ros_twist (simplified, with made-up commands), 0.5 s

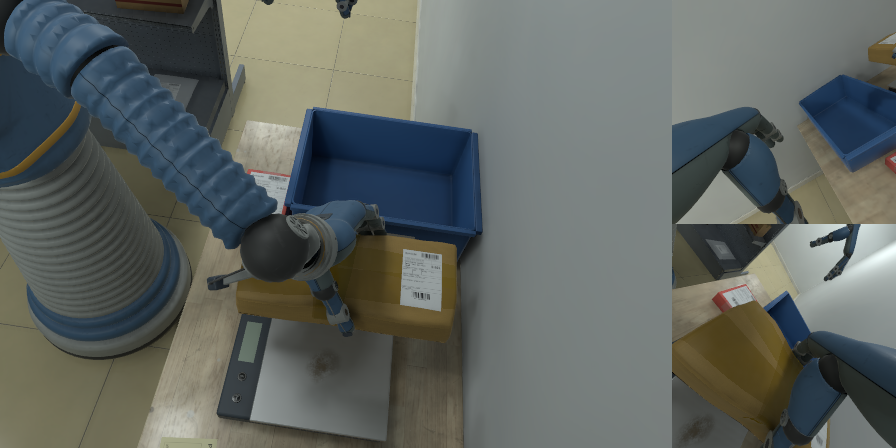R 908 -386 247, 46 -7 -89, 0 100 -7, 154, tips 27 -19 195, 37 173 194, 8 171 199, -21 169 194. L 722 254 365, 0 0 -100, -100 0 0, 154, tips 26 17 196, 37 -167 198, 7 -168 200, -22 -169 194. Camera 880 -806 1016, -1 57 -82, 99 13 7

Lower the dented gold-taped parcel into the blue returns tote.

right_twist: {linear: {x: 0.037, y: 0.218, z: 0.044}, angular: {x: -0.03, y: -0.01, z: 0.01}}
right_gripper: {position: 0.150}
right_thumb: {thumb_x: 0.000, thumb_y: -0.003, thumb_z: 0.000}
right_index: {index_x: 0.000, index_y: 0.000, index_z: 0.000}
right_middle: {middle_x: 0.000, middle_y: 0.000, middle_z: 0.000}
right_ring: {ring_x: 0.000, ring_y: 0.000, ring_z: 0.000}
left_twist: {linear: {x: 0.000, y: 0.001, z: 0.000}, angular: {x: 0.00, y: 0.00, z: 0.00}}
left_gripper: {position: 0.154}
left_thumb: {thumb_x: 0.000, thumb_y: 0.000, thumb_z: 0.000}
left_index: {index_x: 0.000, index_y: 0.000, index_z: 0.000}
left_middle: {middle_x: 0.000, middle_y: 0.000, middle_z: 0.000}
left_ring: {ring_x: 0.000, ring_y: 0.000, ring_z: 0.000}
